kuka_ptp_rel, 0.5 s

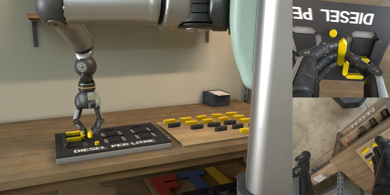R joints 128 36 -113 131 -70 23 93, 396 -144 277, 0 0 -100, 0 100 0, 126, tips 0 -75 145, 23 74 147, 0 74 147, -23 74 147. L joints 83 116 -104 106 -70 -3 25, 199 632 76, -1 0 -100, -58 82 0, 12, tips 0 15 144, 23 -14 146, 0 -14 146, -23 -14 147. Torso joints 786. Base. Camera -683 144 425, 93 28 -23, 29 -96 -1

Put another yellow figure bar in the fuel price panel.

R: PTP_REL {A1 0.02, A2 -0.05, A3 0.05, A4 0.06, A5 0.00, A6 0.01, A7 0.12}
L: PTP_REL {A1 -0.38, A2 -0.23, A3 -1.43, A4 -2.63, A5 1.83, A6 0.75, A7 -1.28}
L: GRIP(0.0)
